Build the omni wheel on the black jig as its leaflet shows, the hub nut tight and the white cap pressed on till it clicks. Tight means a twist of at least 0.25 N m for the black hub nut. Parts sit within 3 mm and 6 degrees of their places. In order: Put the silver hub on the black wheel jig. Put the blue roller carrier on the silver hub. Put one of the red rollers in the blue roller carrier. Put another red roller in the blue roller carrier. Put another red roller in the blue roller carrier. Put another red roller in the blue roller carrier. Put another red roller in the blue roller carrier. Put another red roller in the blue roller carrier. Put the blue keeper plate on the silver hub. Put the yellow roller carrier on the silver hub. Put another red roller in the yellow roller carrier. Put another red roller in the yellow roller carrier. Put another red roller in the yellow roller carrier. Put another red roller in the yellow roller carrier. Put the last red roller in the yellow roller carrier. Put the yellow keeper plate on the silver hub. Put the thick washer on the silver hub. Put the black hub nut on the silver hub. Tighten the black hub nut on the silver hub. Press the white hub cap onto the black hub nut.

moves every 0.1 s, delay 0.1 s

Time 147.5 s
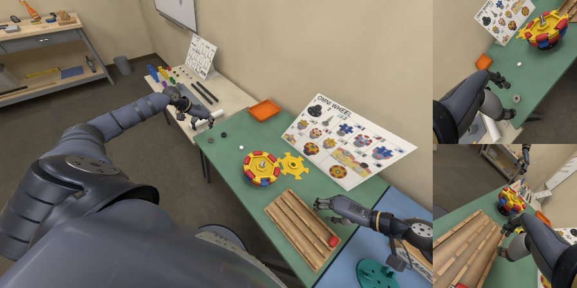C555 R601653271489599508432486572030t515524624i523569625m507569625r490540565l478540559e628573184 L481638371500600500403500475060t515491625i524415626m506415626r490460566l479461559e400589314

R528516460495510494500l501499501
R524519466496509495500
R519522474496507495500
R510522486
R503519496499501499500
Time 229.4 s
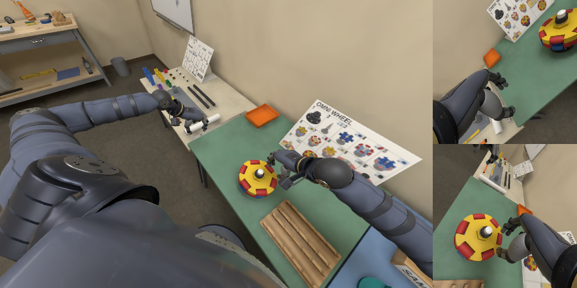C555 R558629307502600503468498595037t515521624i523573625m506573625r490541561l478541555e619594228 L476633361500600500408500461050t515486624i523421626m506421625r490460566l479461560e388571310

R547503485499502501500r500500502l501499504
R542503487499502501500r500500502l501499504
R536502489l500500502
R527502492r500500502
R519501495499501500500
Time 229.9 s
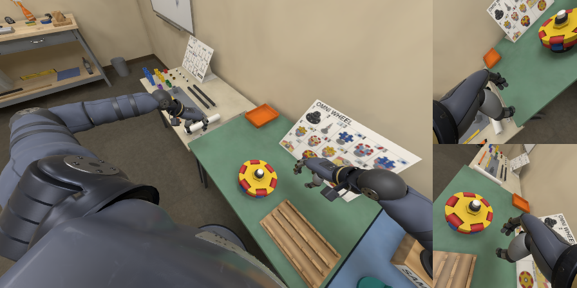C555 R581630300501600501471499596038t515520625i523573625m507573625r490541565l479539559e627584208 L476633361500600500408500461050t515486624i523421626m506421625r490460566l479461560e388571310

R510500497
hold
hold
hold
hold
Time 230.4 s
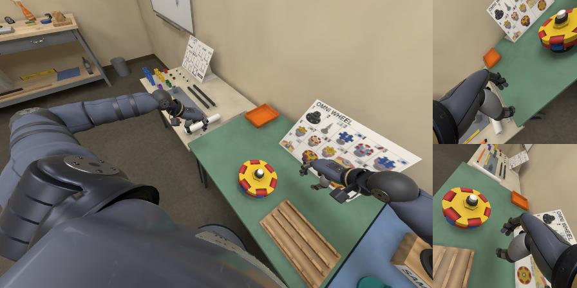C555 R585630299500600500471500596038t515520625i523573625m507573625r490541566l478539560e628582204 L476633361500600500408500461050t515486624i523421626m506421625r490460566l479461560e388571310

hold
hold
hold
hold
hold
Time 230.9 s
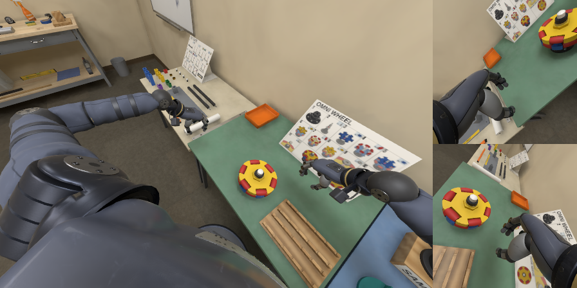C555 R584630299500600500471500596038t515520625i523573625m507573625r490541566l478539560e628582204 L476633361500600500408500461050t515486624i523421626m506421625r490460566l479461560e388571310

done
